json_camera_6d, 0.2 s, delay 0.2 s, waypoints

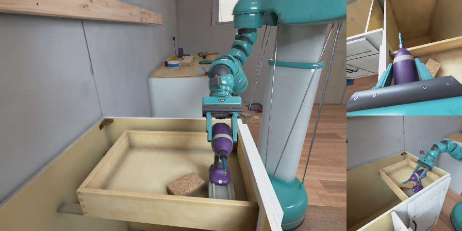R 135 62 543, -9 90 -43, -99 -1 17, 56. Camera 470, -5 -92 -40
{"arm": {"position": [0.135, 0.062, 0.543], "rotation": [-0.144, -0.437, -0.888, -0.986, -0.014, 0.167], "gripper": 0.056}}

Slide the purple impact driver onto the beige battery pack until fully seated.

{"arm": {"position": [0.132, 0.069, 0.520], "rotation": [-0.140, -0.458, -0.878, -0.987, -0.012, 0.163], "gripper": 0.045}}
